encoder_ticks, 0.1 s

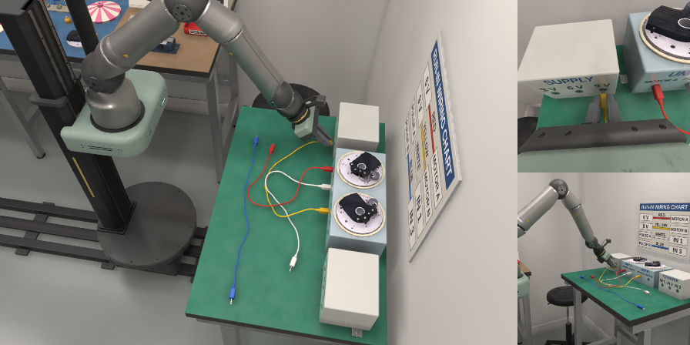R joints 6 41 11 109 28 -15 -31, 682 22 50, 68 0 -73, 0 -100 0, 12. Torso joints 492. Camera 616 -885 1042, -9 60 -79, 99 16 0
2120,2519,2175,3288,2369,1881,1696,12,492

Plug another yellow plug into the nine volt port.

2113,2525,2167,3271,2374,1890,1693,0,492
